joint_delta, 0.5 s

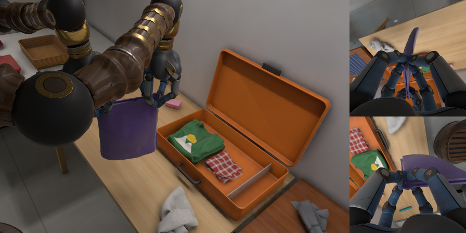R joints 49 75 -80 85 77 -100 -81, 749 -347 368, -6 3 -100, -42 91 5, 8, tips 0 -13 177, 10 -3 173, -3 14 177, -14 0 176. L joints -11 64 -66 85 51 -104 18, 591 -287 369, 16 -6 -98, -41 91 -12, 4, tips 0 11 175, 15 0 177, 6 -13 176, -12 1 175. Torso joints 501. Base. Camera 307 -885 850, 56 56 -61, 75 -66 8

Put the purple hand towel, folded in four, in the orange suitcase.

R498500500499500500501492t500518488i481503486m503471480r528500480 L502499499502500500499496t500487491i473500482m494525482r524499482 B553402544
